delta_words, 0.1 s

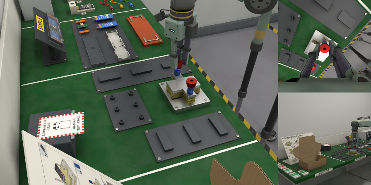R 104 488 720, 0 100 0, 65 0 76, 27. Base. Camera 589, -2 65 76, 100 3 0

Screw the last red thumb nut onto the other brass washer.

R down 1 near 1 cw 20 close 9 B500500500
